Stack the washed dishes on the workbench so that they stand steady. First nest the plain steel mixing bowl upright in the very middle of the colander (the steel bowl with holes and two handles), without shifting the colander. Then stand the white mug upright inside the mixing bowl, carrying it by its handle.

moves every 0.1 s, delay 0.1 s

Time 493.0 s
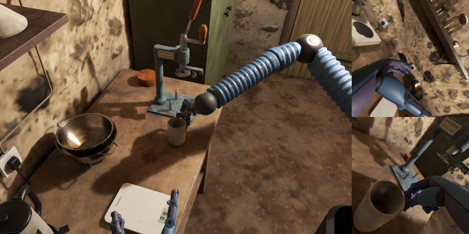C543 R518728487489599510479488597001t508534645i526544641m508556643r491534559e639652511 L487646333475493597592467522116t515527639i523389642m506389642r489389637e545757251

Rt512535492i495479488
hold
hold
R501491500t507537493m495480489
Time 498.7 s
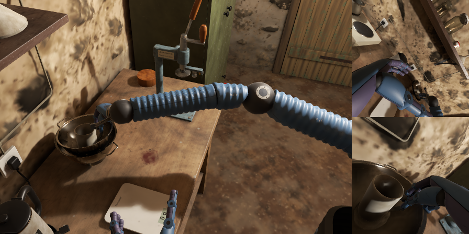C543 R429715464471595510455477586004t515532644i525549643m506554641r491535558e581668453 L487645333475493596592467522116t515527639i523389642m506389642r489388637e544756252

R501500500500500499500
L501497501
hold
R503497500
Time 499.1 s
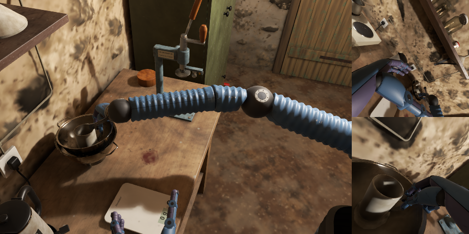C543 R429717464474596510454479586004t515532644i525549643m506554641r491535558e579670451 L487646333475493597592467522116t515527639i523389642m506389642r489388637e545757251

hold
R503497500502500501500
R504496499504500501500 L501498501
R504496498505500501500
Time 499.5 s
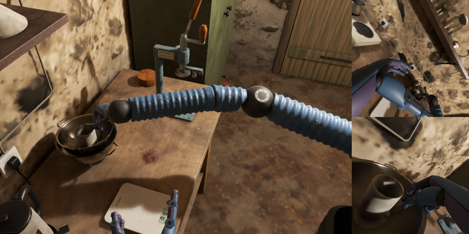C543 R429717464474596511454477586004t515532644i525549643m506553641r491535558e579670451 L487646333475493597592467522116t515527639i523389642m506389642r489388637e545757251

R504497498504500501500
hold
hold
hold
